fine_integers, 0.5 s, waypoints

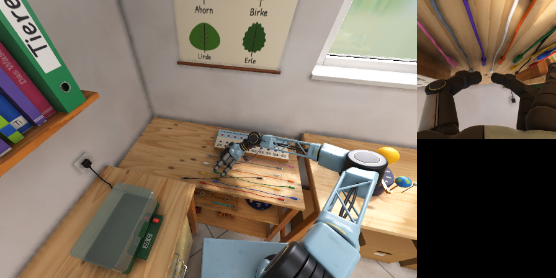R 707 165 43, 0 71 -70, -98 15 16, 17, tips 0 -21 158, 30 125 157, 0 19 160, -30 125 157. Base. Camera 21 207 933, 70 4 -72, 5 -100 0
70692,16468,4286,-15765,19669,8301,1733,0,-2141,15813,3034,12460,15682,0,1922,16018,-3034,12459,15714,0,0,0

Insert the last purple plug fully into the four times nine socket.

70557,16969,980,-15957,19558,8372,1704,0,-2130,15818,3034,12437,15711,0,1898,16005,-3034,12490,15693,6,0,4
